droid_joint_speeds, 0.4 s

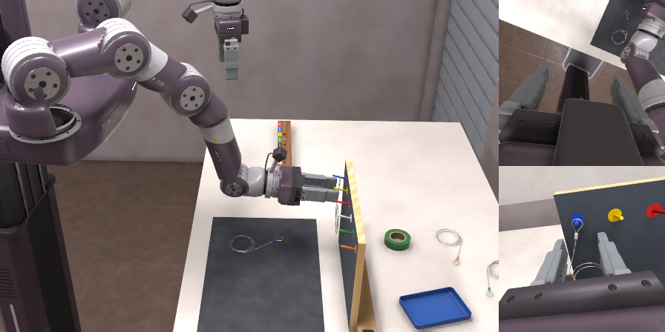R joints -34 84 36 43 30 -70 168, 602 53 169, 99 10 -10, 11 -99 6, 46. L joints 1 3 19 124 0 34 16, 343 195 398, 0 0 -100, 30 -95 0, 94. Torso joints 915. Camera 593 -1222 1034, -12 84 -54, 99 14 0

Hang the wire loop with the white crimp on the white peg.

[0.02, 0.07, -0.07, -0.07, -0.01, 0.07, -0.03, 0.51, 0.00, 0.00, 0.00, 0.00, 0.00, 0.00, 0.00, 0.00, 0.000]
